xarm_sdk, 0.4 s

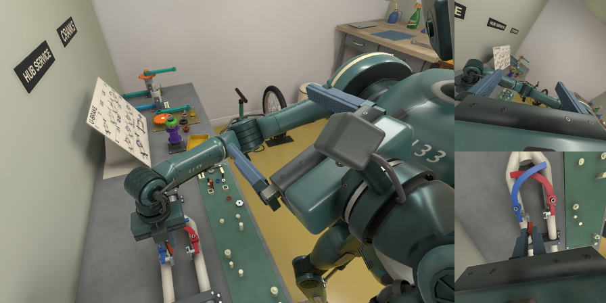R 560 -23 969, 0 -1 -100, -97 -24 0, 10. L 338 69 1357, 38 -92 -7, -85 -37 38, 110. Base. Camera 404 309 1518, -1 -77 -63, -100 6 -5
right.set_servo_cartesian([560.4, -23.3, 969.4, -179.8, -0.4, -76.1])
right.set_gripper_position(78)
left.set_servo_cartesian([338.1, 69.3, 1357.5, 100.4, -67.1, 12.6])
left.set_gripper_position(850)
base.move(0.0, 0.0, 0.0)

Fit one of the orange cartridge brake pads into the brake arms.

right.set_servo_cartesian([560.4, -23.0, 965.1, -179.9, -0.4, -77.2])
right.set_gripper_position(2)
left.set_servo_cartesian([338.2, 69.2, 1357.4, 100.4, -67.1, 12.6])
base.move(-0.1, -0.1, 0.0)
